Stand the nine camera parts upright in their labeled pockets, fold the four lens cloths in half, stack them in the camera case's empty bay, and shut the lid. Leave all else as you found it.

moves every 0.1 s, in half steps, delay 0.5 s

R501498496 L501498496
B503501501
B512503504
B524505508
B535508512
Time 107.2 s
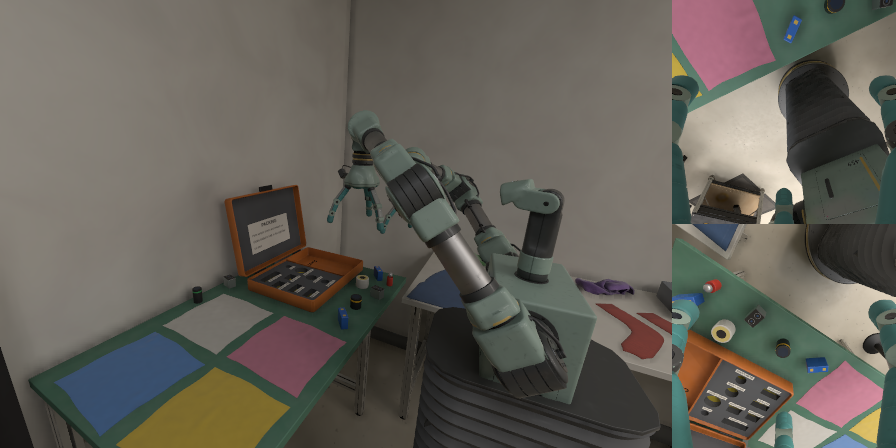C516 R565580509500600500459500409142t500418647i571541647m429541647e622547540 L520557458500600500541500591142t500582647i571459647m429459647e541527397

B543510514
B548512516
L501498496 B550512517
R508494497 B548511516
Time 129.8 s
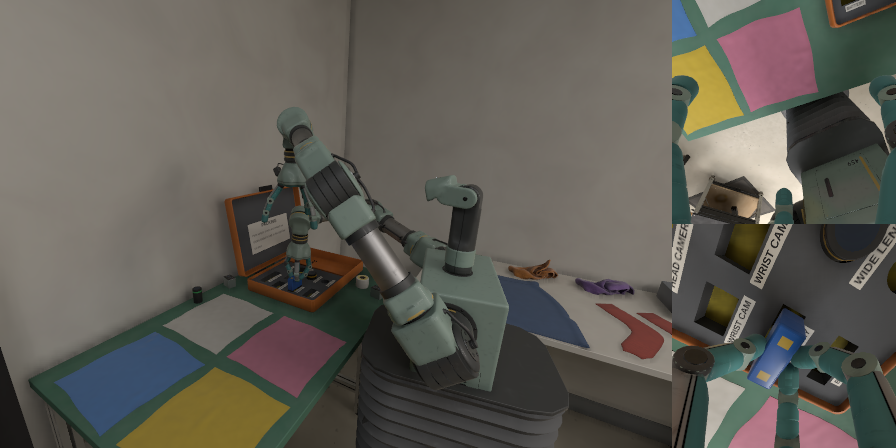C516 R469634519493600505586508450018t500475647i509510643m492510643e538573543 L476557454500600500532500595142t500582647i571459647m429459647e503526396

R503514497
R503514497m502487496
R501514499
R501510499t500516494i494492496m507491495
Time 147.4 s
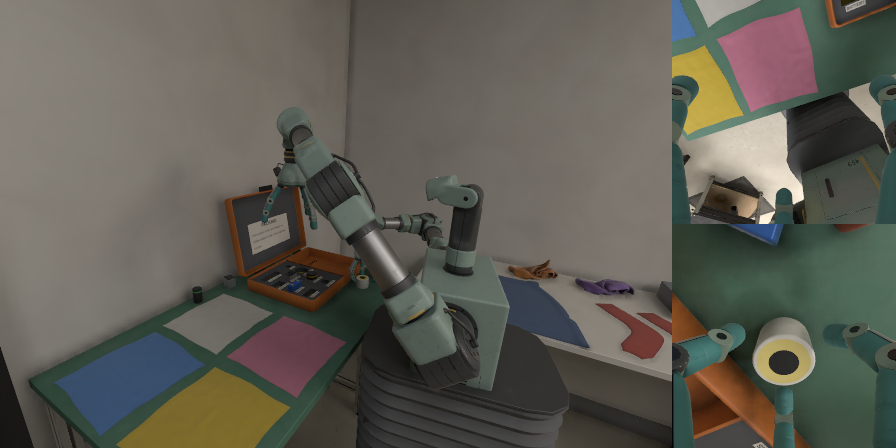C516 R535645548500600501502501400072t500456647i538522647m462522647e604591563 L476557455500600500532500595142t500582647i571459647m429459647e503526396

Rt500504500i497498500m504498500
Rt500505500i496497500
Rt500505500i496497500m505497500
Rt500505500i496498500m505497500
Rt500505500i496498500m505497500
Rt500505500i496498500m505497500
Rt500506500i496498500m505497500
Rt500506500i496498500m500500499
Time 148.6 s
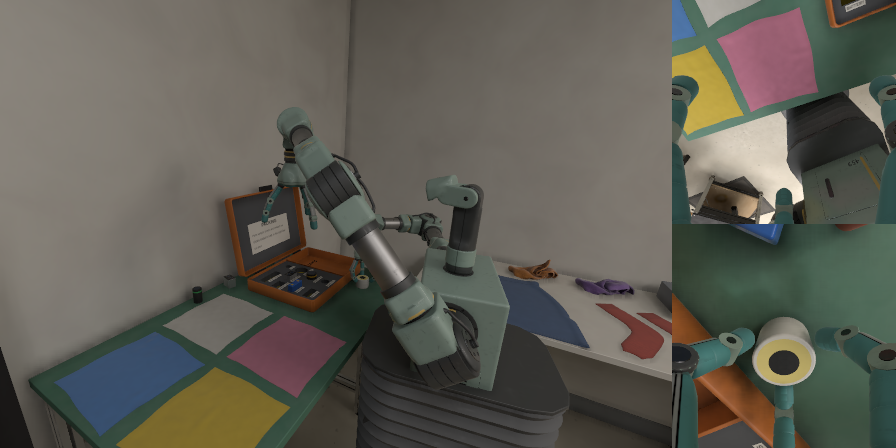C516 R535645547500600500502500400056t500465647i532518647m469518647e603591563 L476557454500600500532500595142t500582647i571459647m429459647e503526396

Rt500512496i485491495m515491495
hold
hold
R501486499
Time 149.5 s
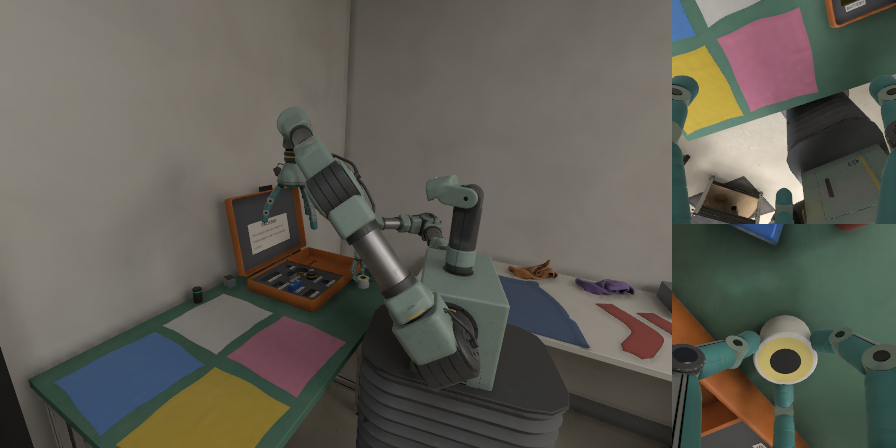C516 R535645548500600500502500400048t500469647i528516646m472516646e603591563 L476557455500600500532500595142t500582647i571459647m429459647e503526396

R466418504e458452499
R437426509
R409450516
R390472518500500500500
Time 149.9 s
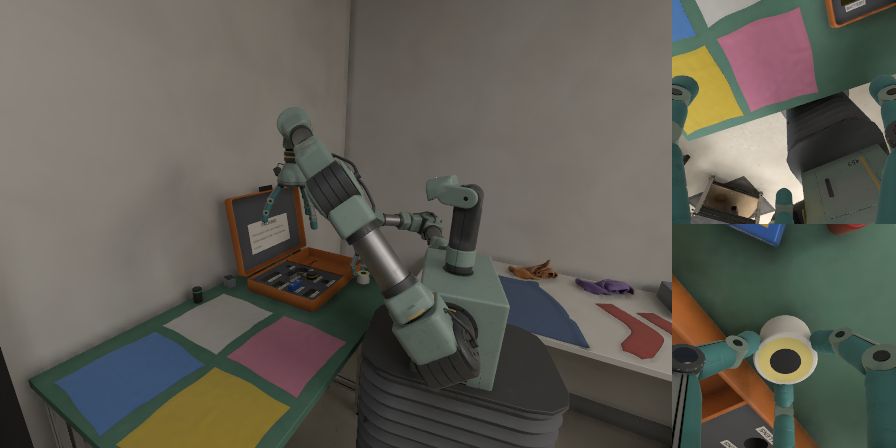C516 R535639548500600500502500400048t500469647i528516646m472516646e603590563 L476557455500600500532500595142t500582647i571459647m429459647e503526396

R383490520
R383496520
R383496520
R383496520i487491495m514493495
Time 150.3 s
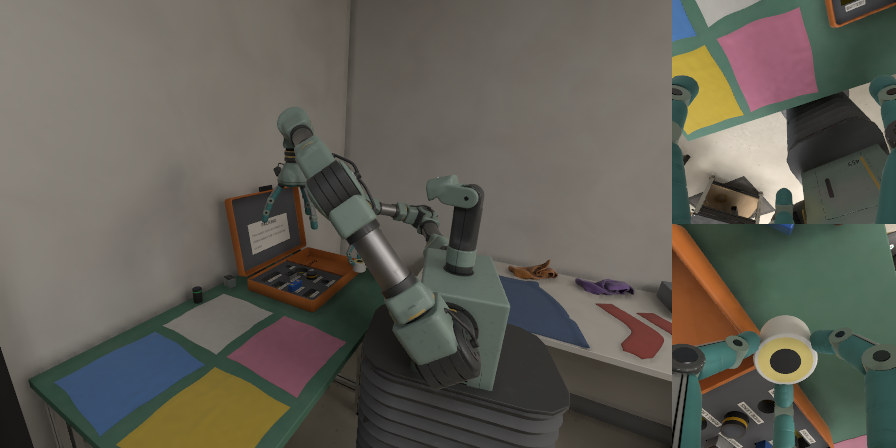C516 R528626549500600500502500400048t500469647i528516646m472516646e597583563 L476557454500600500532500595142t500582647i571459647m429459647e503526396

R383496520
R383498520
R383498520
R386498519
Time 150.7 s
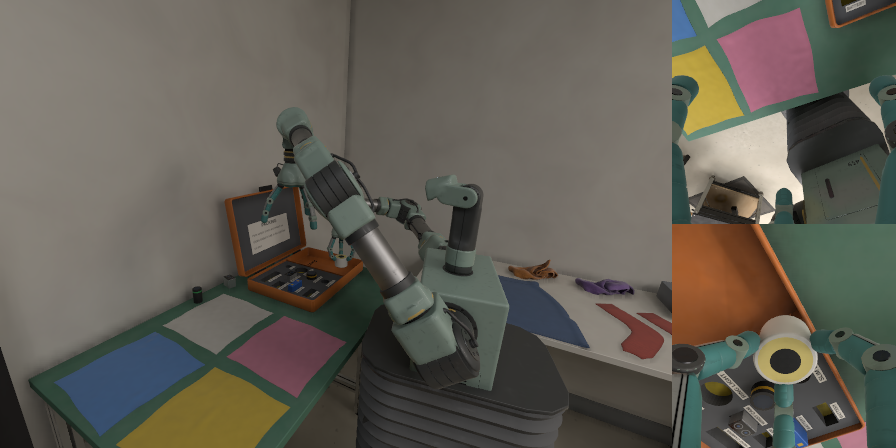C516 R511624552501600500502500400048t500469647i528516646m472516646e580576561 L476557455500600500532500595142t500582647i571459647m429459647e503526396

R396506518
R414518513
R445532509
R473542505
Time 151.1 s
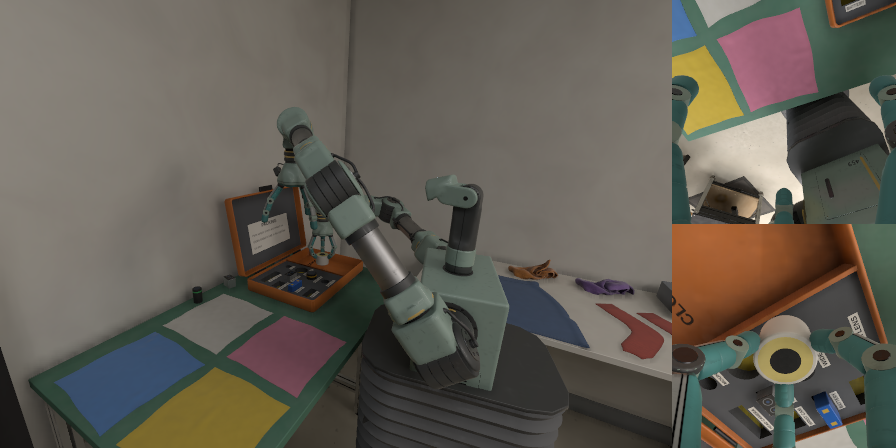C516 R491624556501600500502500400048t500469647i529516646m472516646e561573556 L476557454500600500532500595142t500582647i571459647m429459647e503526395

R493538502
R501530499
hold
hold
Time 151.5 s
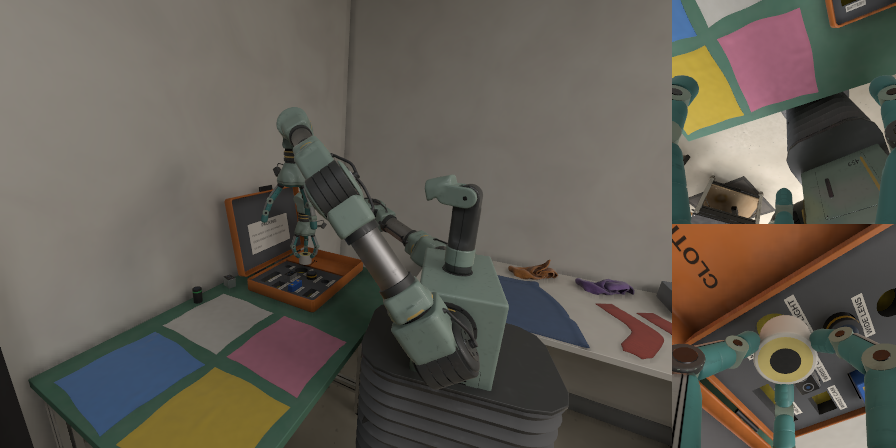C516 R471627560501600500502500400048t500469647i529516646m472516646e542573546 L476557454500600500532500595142t500582647i571459647m429459647e503526395

R501498496
hold
hold
hold
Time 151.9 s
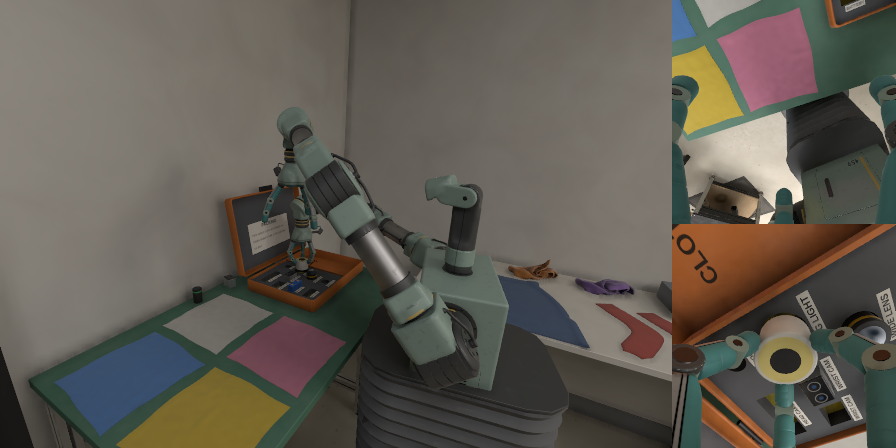C516 R469633561500600500502500400048t500469647i529516646m472516646e538578545 L476557455500600500532500595142t500582647i571459647m429459647e503526396

R501498496
hold
R500500494
R500500494
R500500494
R501500496
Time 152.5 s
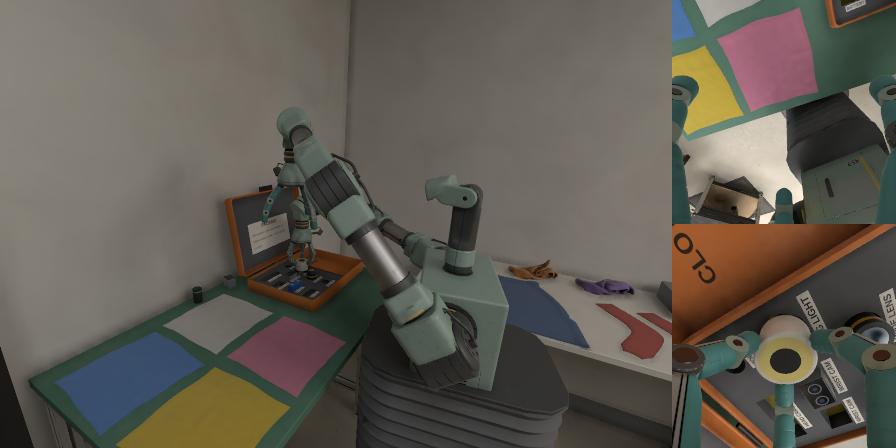C516 R469634561500600500502500400048t500469647i529516646m472516646e538578545 L476557454500600500532500595142t500582647i571459647m429459647e503526395

R501502496
R503504497
R503508497
R503510497
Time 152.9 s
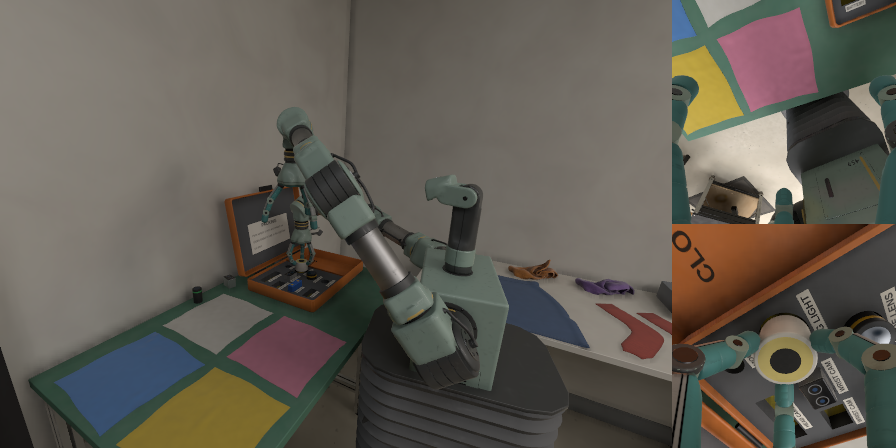C516 R469634561500600500502500400048t500469647i529516646m472516646e538579545 L476557454500600500532500595142t500582647i571459647m429459647e503526395

R503512497
R503514497t501511496m513492495
R503514497
R503512497
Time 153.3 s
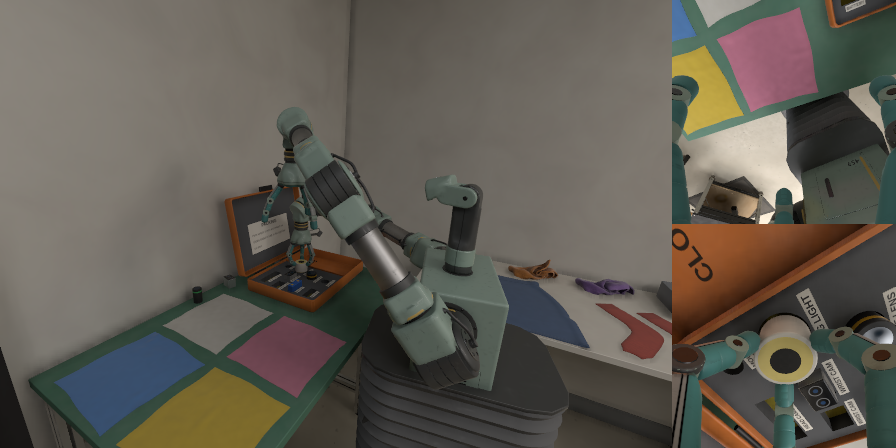C516 R468635560500600500502500400048t500469647i529516646m472516646e538579545 L476557455500600500532500595142t500582647i571459647m429459647e503526395

R503510497501500501500
R503508497
hold
R501502496t501511497i485491495m512492496
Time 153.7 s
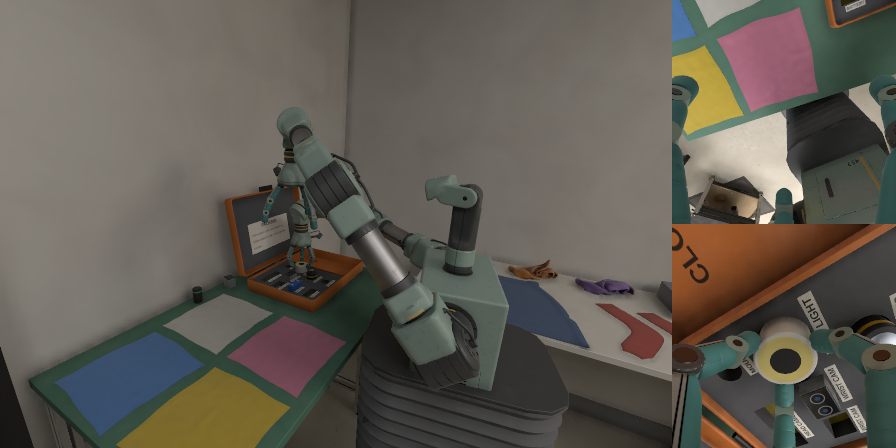C516 R468638560500600500502500400047t500469646i529516646m472516646e538580545 L476557455500600500532500595142t500582647i571459647m429459647e503526395

hold
hold
hold
Rt501509497i489493496m510495497
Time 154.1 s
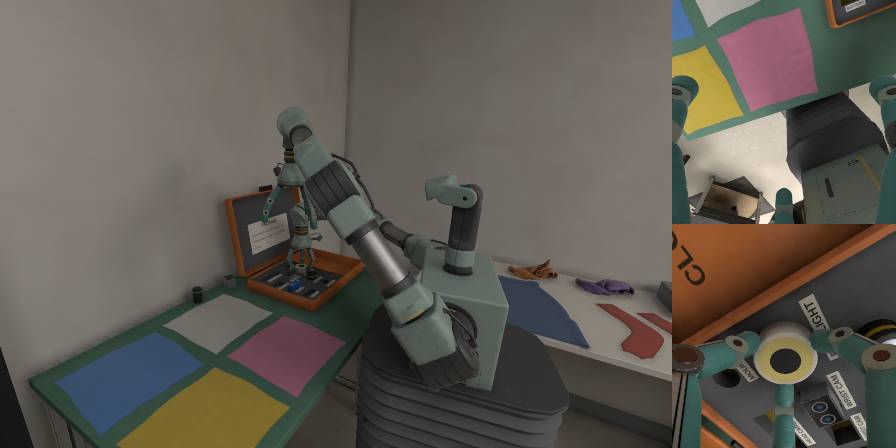C516 R468641561500600501502501400047t500469646i529516646m472516646e538582546 L476557455500600500532500595142t500582647i571459647m429459647e503526395

Rt500503499i496498499m503498499
Rt500499500i501500500m499500500
Rt500498500i502501500m498501500
Rt500497500i503502500m497502500
Rt500496500i503502500m497502500
Rt500495500i503502500m497502500
hold
Rm499501500
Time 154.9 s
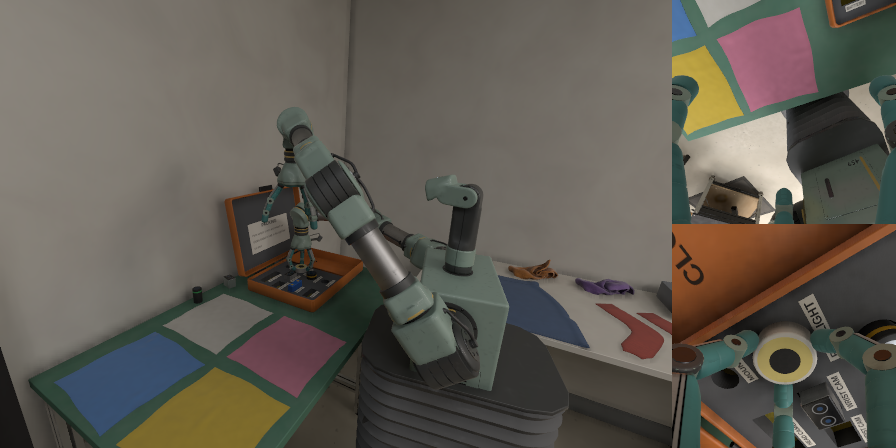C516 R468641560500600501502501400050t500468647i529516646m471516646e538582546 L476557454500600500532500595142t500582647i571459647m429459647e503526396

hold
hold
hold
R503486497
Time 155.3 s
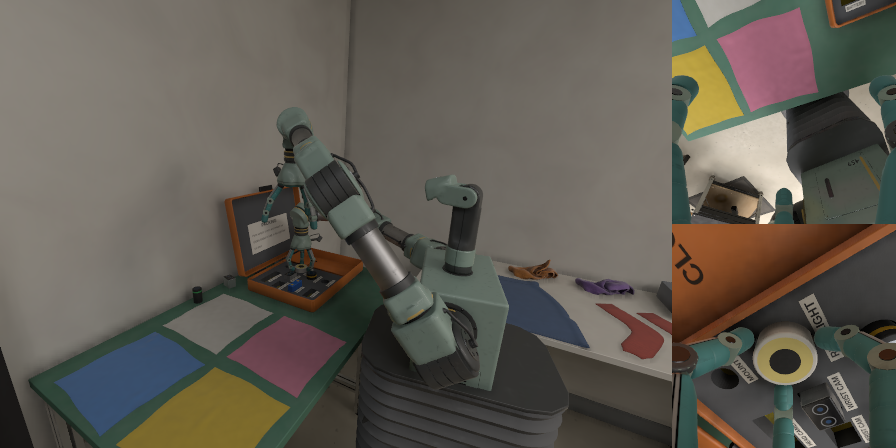C516 R468641560500600501502501400059t500462647i533518646m467518647e538582546 L476557455500600500532500595142t500582647i571459647m429459647e503526396

R503474497
R503456497
R508444497500498500500
R531442499500494500500
R558448502500488500500
R592464507500480500500
R615480509500476500500
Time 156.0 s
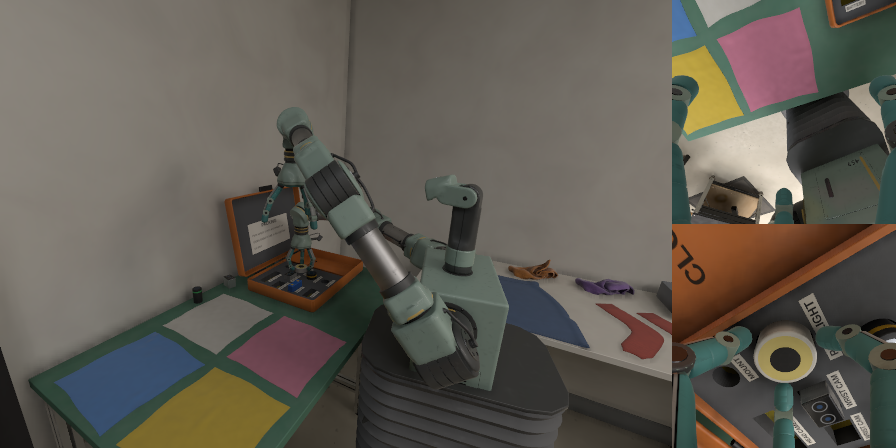C516 R468640561500600501502501400061t500461647i534519646m467519647e538582546 L476557455500600500532500595142t500582647i571459647m429459647e503526395

R628492510499472499500
R629496508499470499500
R629496508499470499500
R630496507500470500500
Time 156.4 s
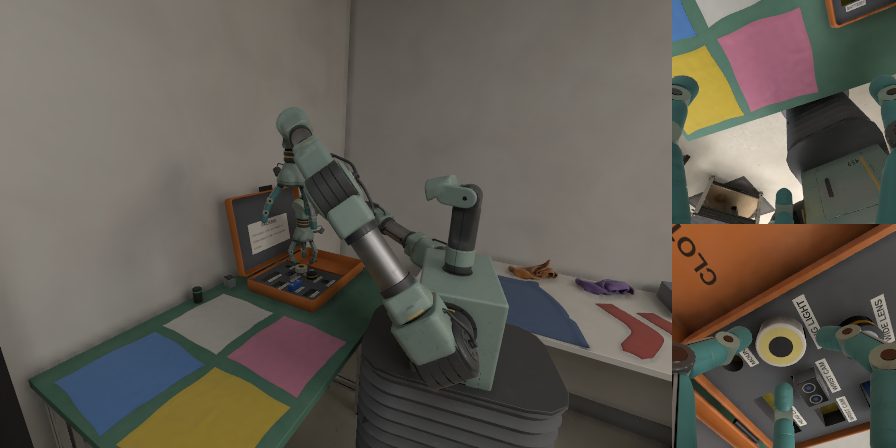C516 R472631561500600501505501400061t500461647i534519646m467519647e542576547 L476557454500600500532500595142t500582647i571459647m429459647e503526395

R632496508500470500500
R632496508499470499500
R631496510500472497500
R631498510500472497500
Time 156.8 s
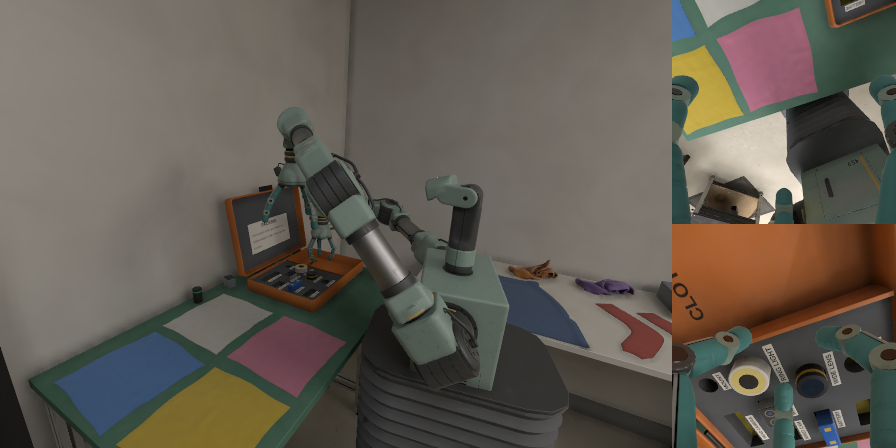C516 R492629563499600501520501402061t500461647i534519646m467519647e563576557 L476557455500600500532500595142t500582647i571459647m429459647e503526396

R629496508499472499500
R629498508499470499500
R626506508499470499500
R619522507501472499500
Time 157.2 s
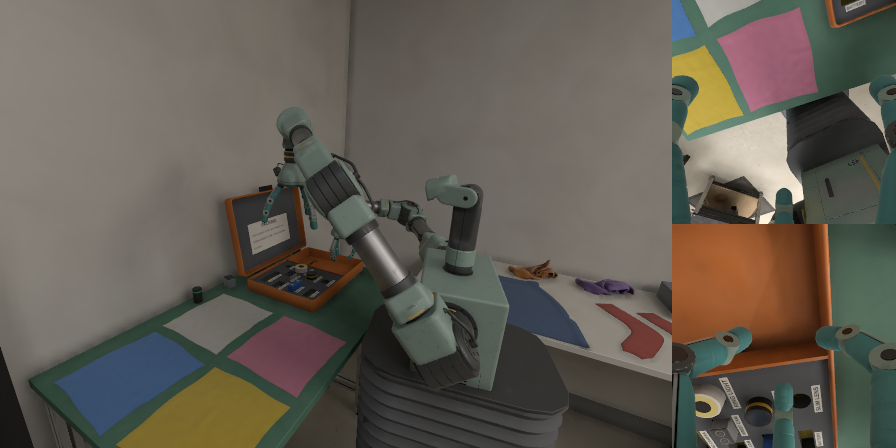C516 R511629564499600501535501406061t500461647i534519646m467519647e584579562 L476557454500600500532500595142t500582647i571459647m429459647e503526395

R589544504501480499500
R554562501501488499500
R524568501
R510560498499498499500
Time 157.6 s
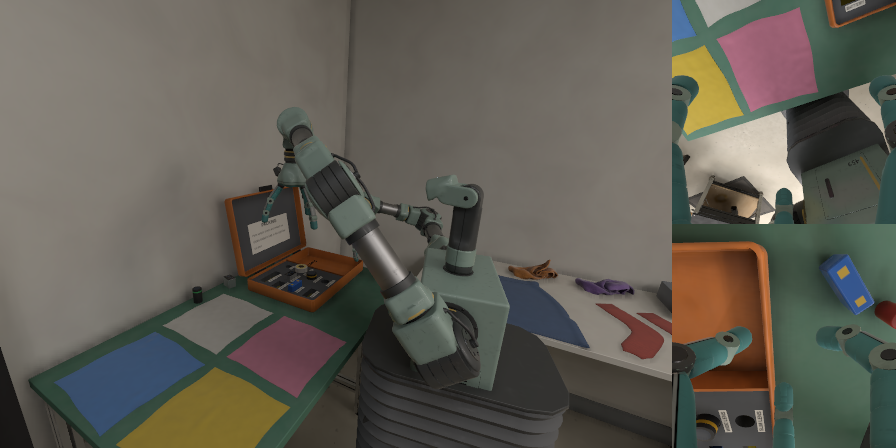C516 R536629566499600500552500415061t500461647i534519646m467519647e604586562 L476557454500600500532500595142t500582647i571459647m429459647e503526395

R503542497
R503524497
R501510499
R501502499
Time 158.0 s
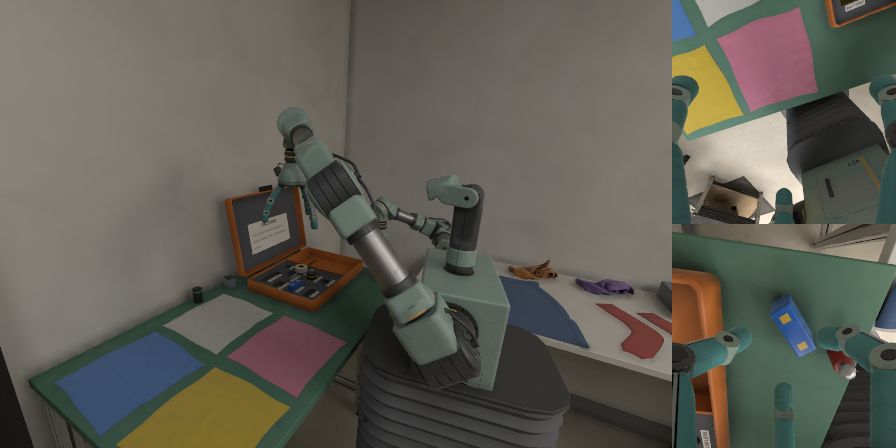C516 R552635568499600500563501422061t500461647i534519646m467519647e618598560 L476557454500600500532500595142t500582647i571459647m429459647e503526396

hold
hold
hold
hold
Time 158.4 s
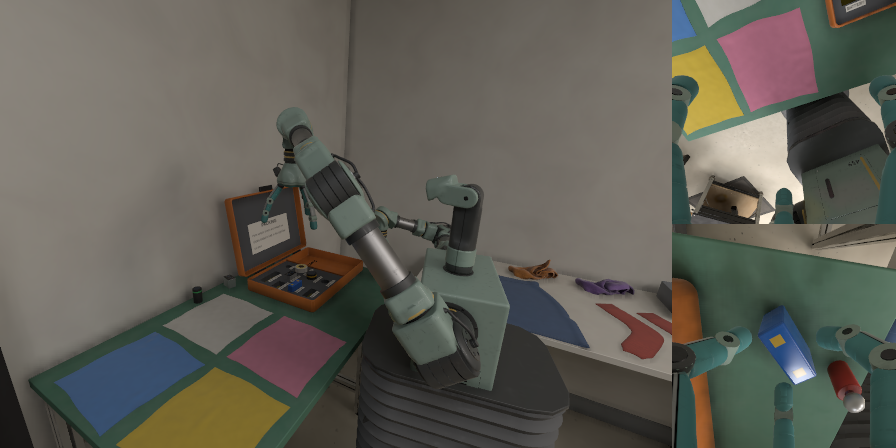C516 R553644568500600500564500423061t500461647i534519646m467519647e621601559 L476557454500600500532500595142t500582647i571459647m429459647e502526396

Rt500504500i496498500m504498500
R503496500t500505500
Rt500505500i496498500m504498500
Rt500505500i496498500m504498500
Rt500505500i496498500m504498500
Rt500505500i496498500m504498500
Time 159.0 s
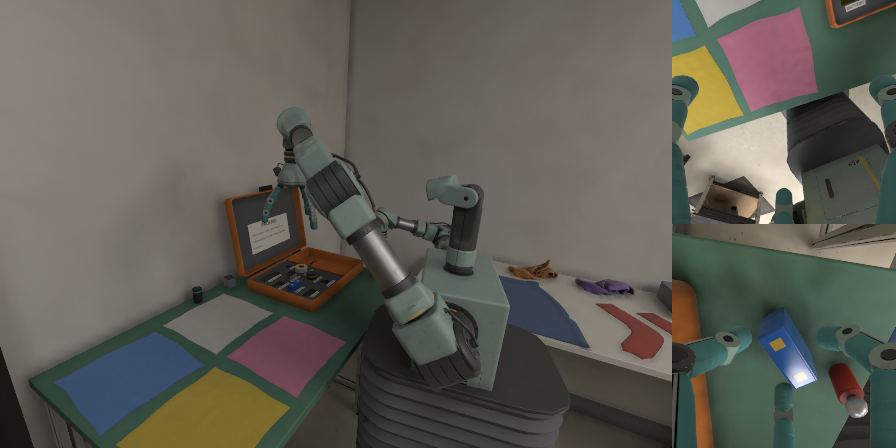C516 R553645568500600500563500423061t500461647i534519646m467519647e621601559 L476557454500600500532500595142t500582647i571459647m429459647e502526396

Rt500505500i496498500m504498500
Rt500505500i496498500m504498500
Rt500505500i496498500m504498500
Rt500505500i496498500m504497500
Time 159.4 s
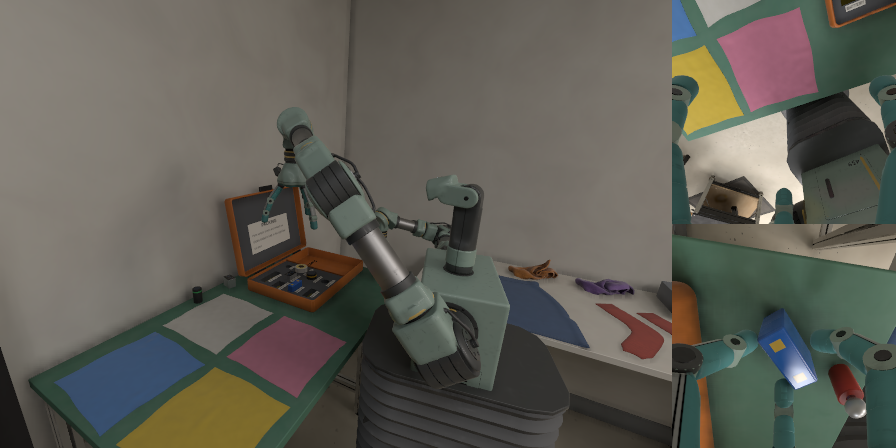C516 R553645568500600500563500423048t500468647i528516646m472516647e621601559 L476557454500600500532500595142t500582647i571459647m429459647e502526396

Rt500506500i496498500m504497500
Rt500506500i501500500m504497500
Rt500501500m505498500
Rt500500499m505498500
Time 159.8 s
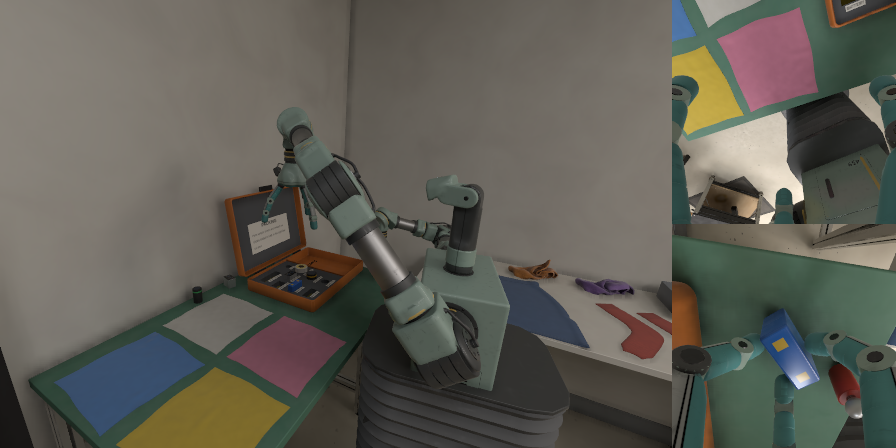C516 R553645568500600500563500423038t500474647i524514646m477514647e621601559 L476557454500600500532500595142t500582647i571459647m429459647e502526396

Ri499499500m505498500
Rm505497500
Rm506497500
Rm507497499
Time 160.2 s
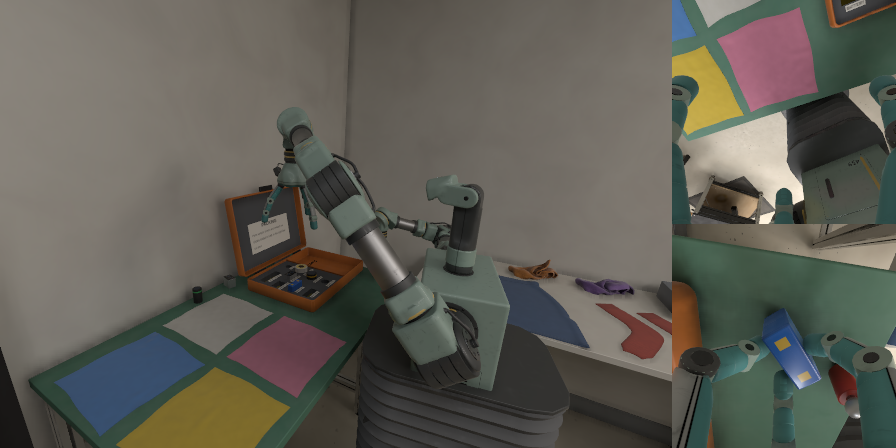C516 R553645568500600500563500423031t500479647i524514647m481510647e621601559 L476557454500600500532500595142t500582647i571459647m429459647e502526396

Rm507497499
R501498499i497499499m504499498
Rt500504499i492496497m508497496
Rt500509497i486493495m513494493
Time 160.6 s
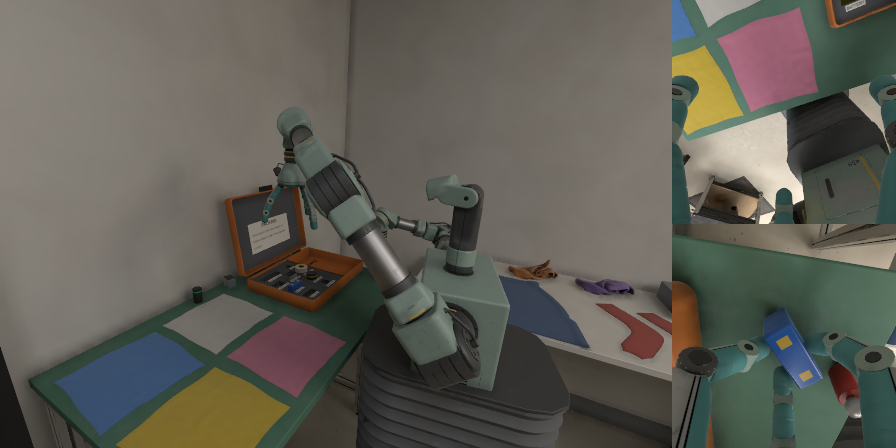C516 R553645568500600500563500423029t500479647i525514647m484508647e621601559 L476557454500600500532500595142t500582647i571459647m429459647e502526396

Rt500511496i483491493m516493491
R501496499t500508496
Rt500506497i483491493
Rm512501495
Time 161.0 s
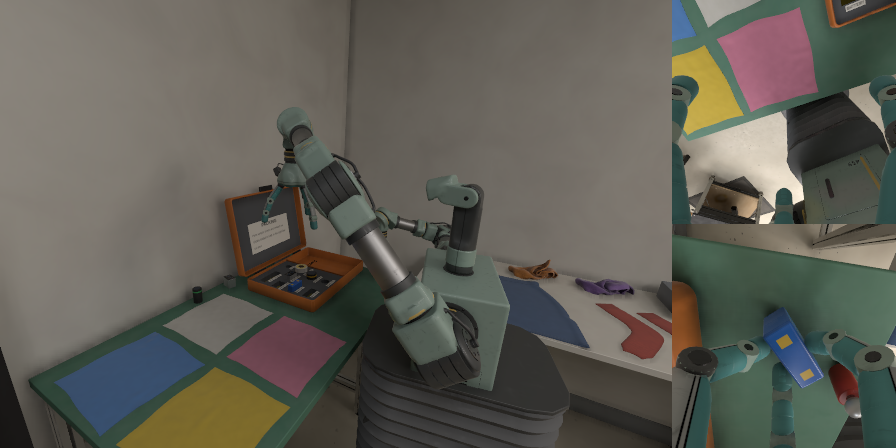C516 R553645568500600500563500423027t500479647i525514648m487506648e621601559 L476557454500600500532500595142t500582647i571459647m429459647e502526396

R501492499i484490493
R503484497m512503496
R503470497i484489493
R500454497m513504496
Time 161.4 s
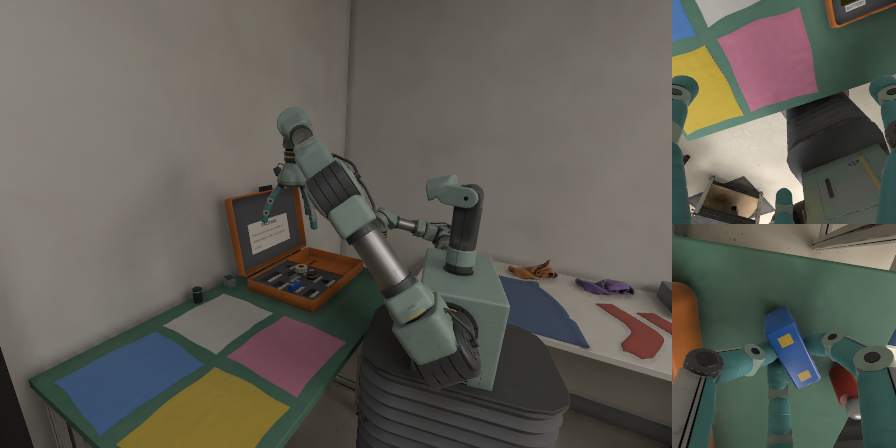C516 R553645568500600500563500423018t500486644i524514647m491499644e621601559 L476557455500600500532500595142t500582647i571459647m429459647e503526396

R500438497m513504495
R497422494
R488414486500502500500m513505495
R464416469500508497500
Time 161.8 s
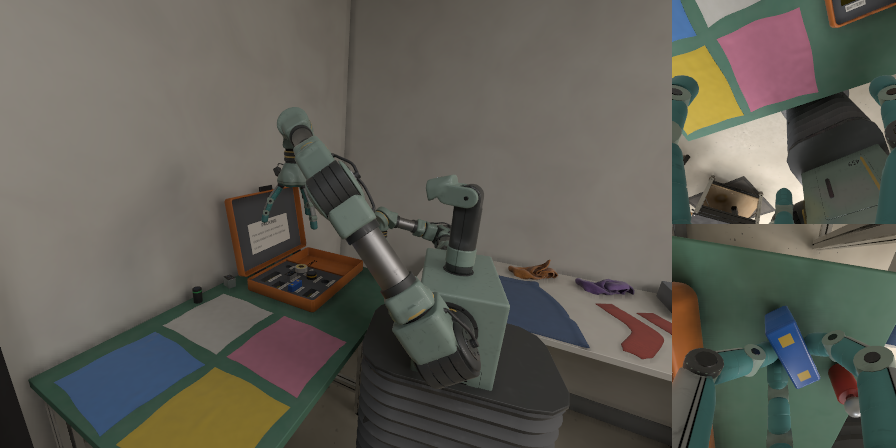C516 R553644568500600500563500423017t500486644i524514647m491499644e621601559 L476557455500600500532500595142t500582647i571459647m429459647e502526396

R437430450500514497500
R417454433500520494500t500503499i483490492m513505495
R405478425498522496500e407432509
R401490421498524496500e403438505
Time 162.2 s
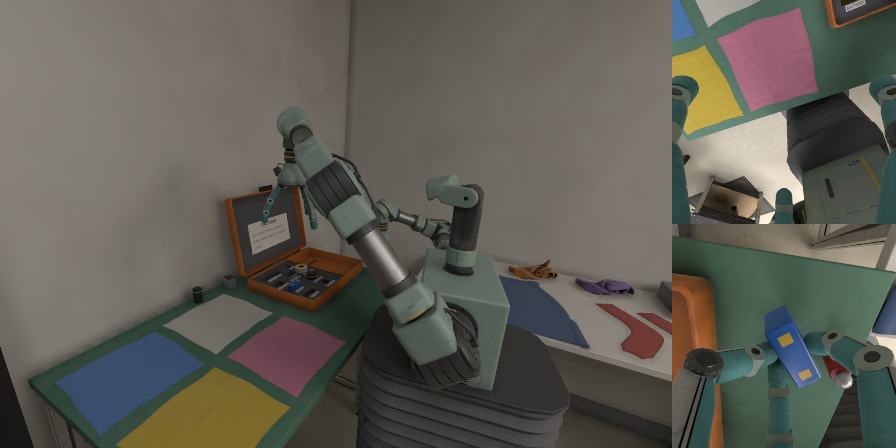C516 R553636568500600500563500423017t500486644i524513647m492499644e619598559 L476557455500600500532500595142t500582647i571459647m429459647e502526396

R400496420498524496500i482490492m512506496
R400496420498524496500
R400498420498522496500
R400496420497524497500
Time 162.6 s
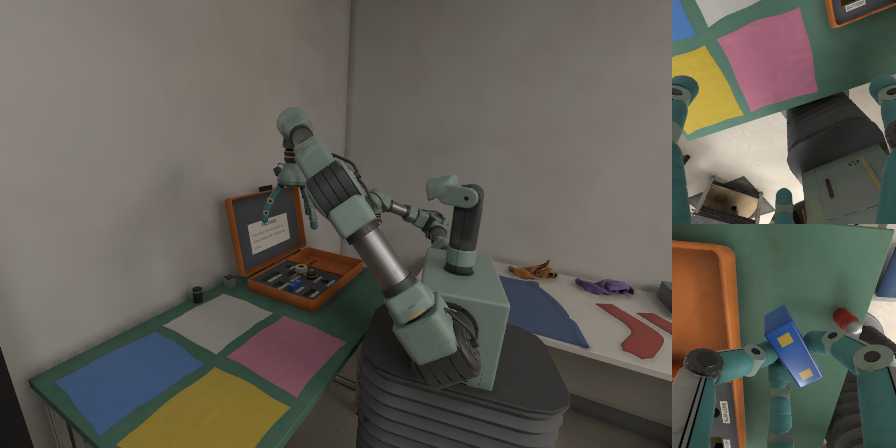C516 R542623560502600500557499418017t500486644i525513647m492499645e609589562 L476557454500600500532500595142t500582647i571459647m429459647e502526396

R400496420497524497500
R400496420497524497500t501502499
R400498420498522496500t501502499i481490491
R401498421500522497500t501502499
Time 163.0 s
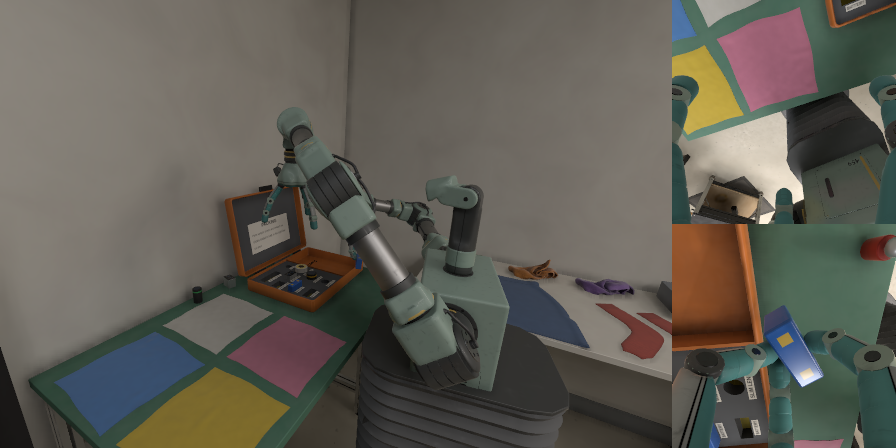C516 R525623547505600498545496411017t500486644i525513647m492500645e592580562 L476557455500600500532500595142t500582647i571459647m429459647e503527396

R400496420500524497500t501502499
R401496421500524497500t501502499
R404500424498522496500t501502499
R416512432497520497500t501502499
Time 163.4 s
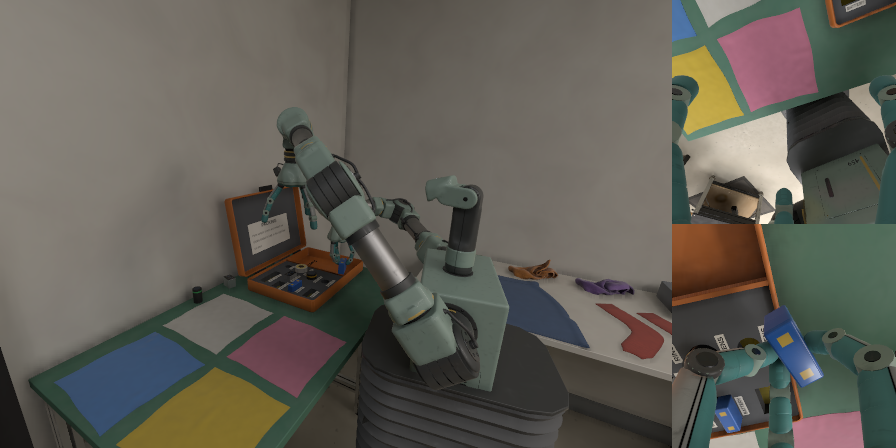C516 R508623534507600496532494405017t500486644i525513647m492500645e572575559 L476557454500600500532500595142t500582647i571459647m429459647e503527396

R433526446499516499500t501502499
R461540466t501502499m511506496
R482546484500504500500t501502499
R497540494t501502499
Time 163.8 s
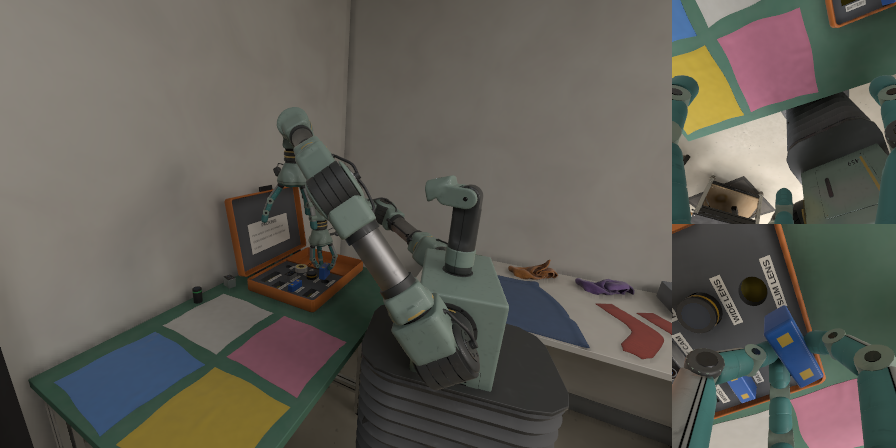C516 R490623522509599495519493402017t500486644i525513647m492500645e552574552 L476557454500600500532500595142t500582647i571459647m429459647e503527396

R501528499t501502499i481490491
R503514497t501502499
Rt501502499
Rt501502499
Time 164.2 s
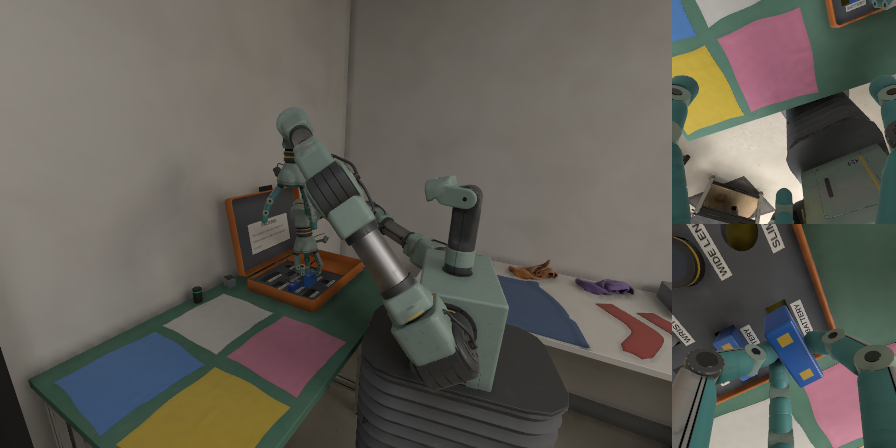C516 R480627514510599493511492401017t500486644i525513647m492500645e539576545 L476557454500600500532500595142t500582647i571459647m429459647e503526396

Rt501502499
Rt501502499
Rt501502499
R501498499500502500500t501502499
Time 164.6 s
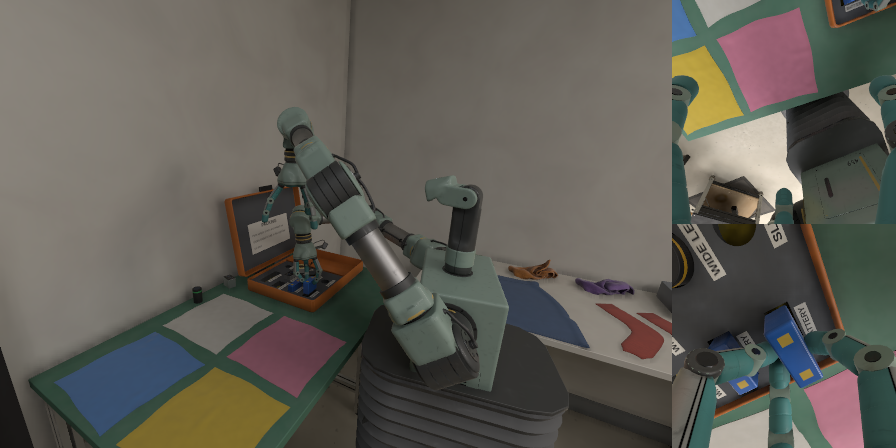C516 R479634513510599493510492401017t500486644i525513647m492500645e538580545 L476557455500600500532500595142t500582647i571459647m429459647e503526396

R501498499501504501500t501501499
R500500497501506501500t501501499
R501498496503506503500t501502499
R501500496503506500500t501502499
R503498497503506500500t501502499
R503500497t501502500
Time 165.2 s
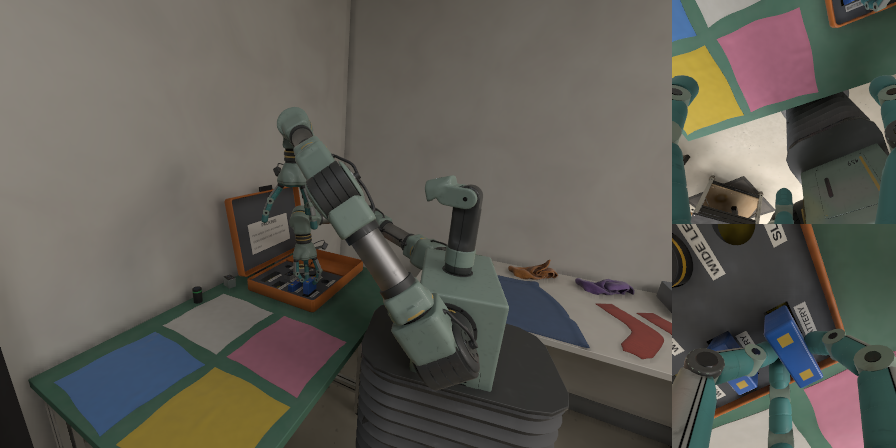C516 R479634513510599493510492401017t500486644i525513647m492500645e538580545 L476557455500600500532500595142t500582647i571459647m429459647e503526396

R503500497t501502500
R503502497t501502499
R501504496t501502499
R501506496t501502499
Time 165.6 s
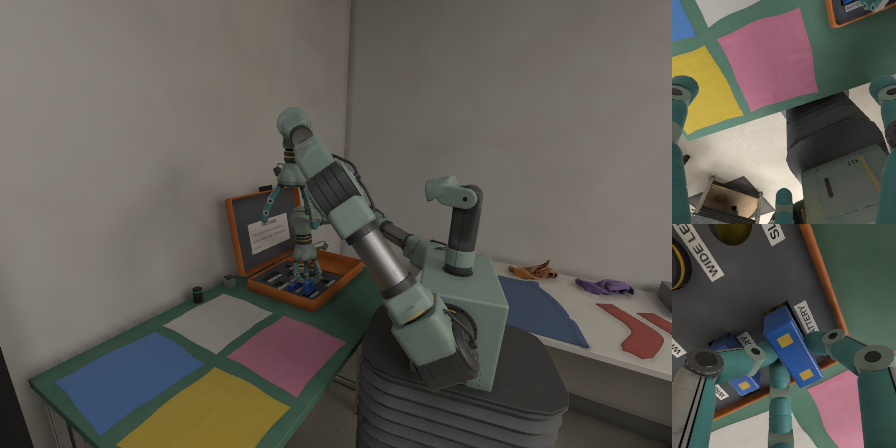C516 R479634513509599494506493400017t500486644i525513647m492500645e538581545 L476557455500600500532500595142t500582647i571459647m429459647e503526396

R500508497t501502499
R501512499t501502499
R501514499t501502499
R503516497t501502499
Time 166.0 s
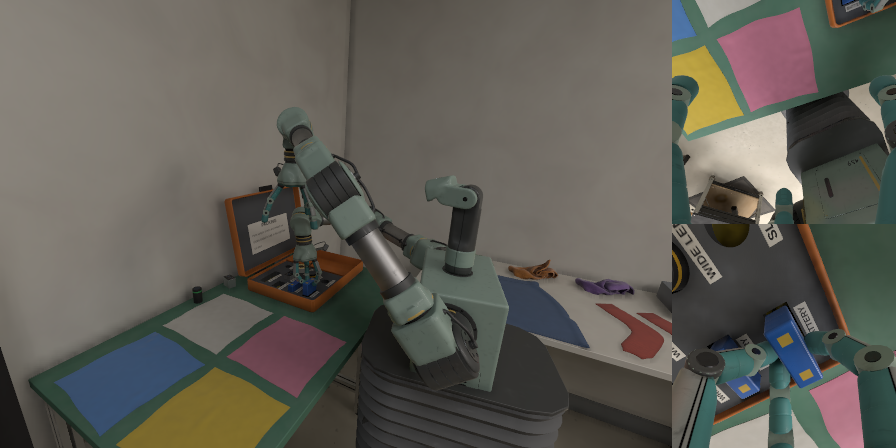C516 R479635513509599494505494400017t500486644i525513647m492500645e538581545 L476557455500600500532500595142t500582647i571459647m429459647e503526396

R503514497t501502499
R503512497t501502499
R501508499t501502499
R501506499t501502499
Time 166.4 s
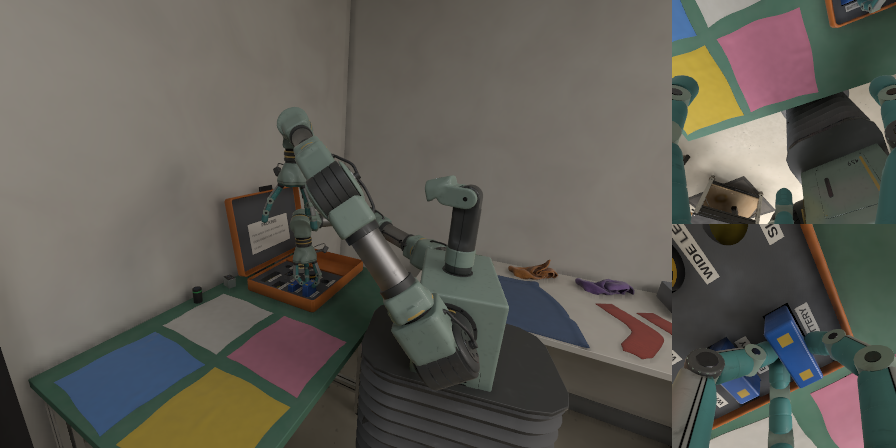C516 R479637513509599494505494400017t500486644i524513647m492500645e538582545 L476557454500600500532500595142t500582647i571459647m429459647e503526396

Rt501502499
Rt501502499
R501498496t501502499
Rt501501499
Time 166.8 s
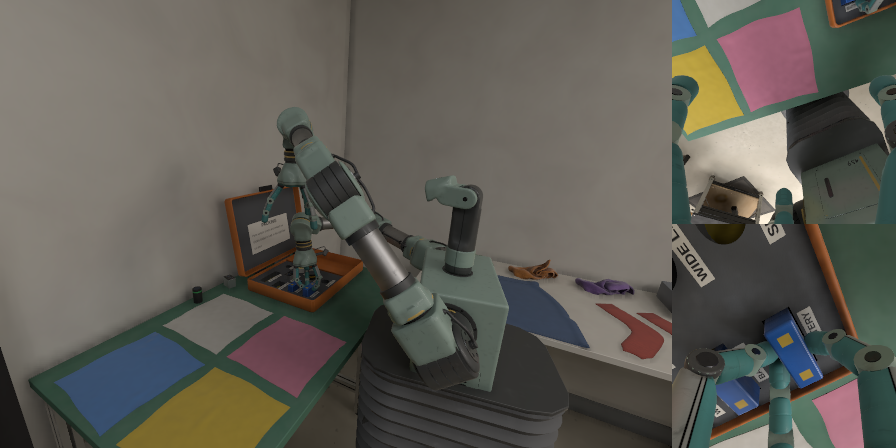C516 R479640513509599494505494400017t500486644i524513647m492500645e538584546 L476557455500600500532500595142t500582647i571459647m429459647e503526396

Rt501501499
Rt501502499
R501498499t501502499
Rt501501500i487493495m506501498
Rt501500500i497498499m502501500
Rt500499500i501500500m499501500
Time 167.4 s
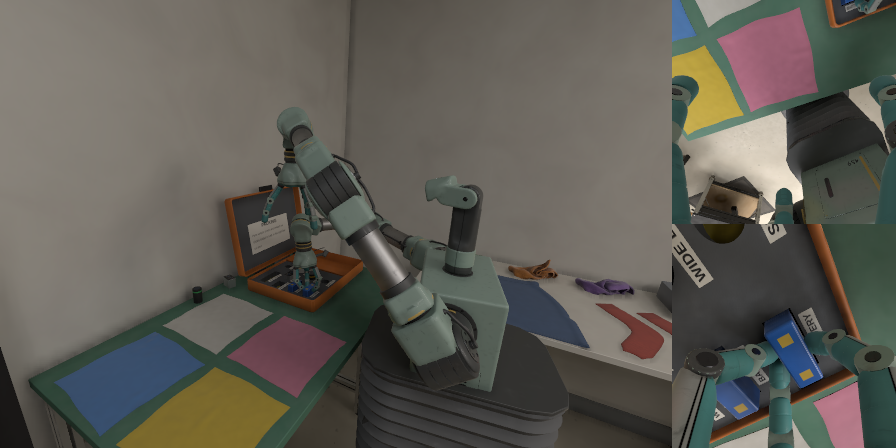C516 R479641513509599494505494400017t500486644i524513647m492500645e538585546 L476557454500600500532500595142t500582647i571459647m429459647e503526396

Rt500497500i502501500m498502500
Rt500496500i502501500m497503500
Rt500494501i504502500m493505501
Rt500487501i509506499m481514501
Rt500487502i506505500m484513502
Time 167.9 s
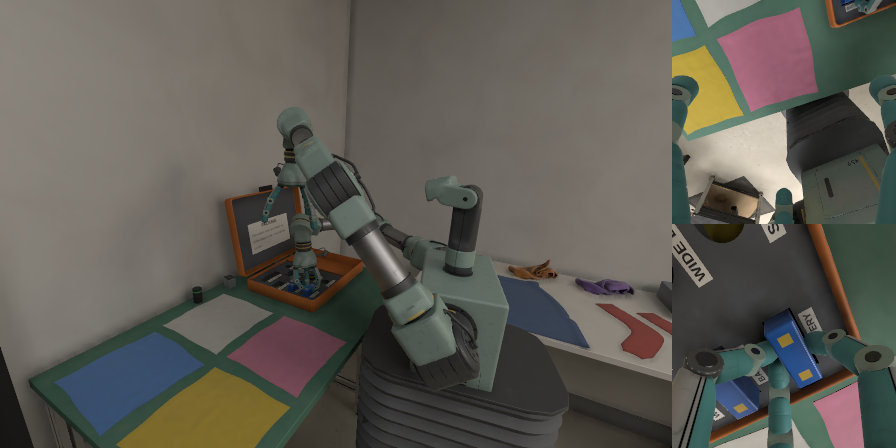C516 R479641513509599494505494400018t500486644i525513647m491500645e538585546 L476557454500600500532500595142t500582647i571459647m429459647e503526396

Ri502502499m488510501
Rt500495501i497499500
Ri495497500m498502500
hold
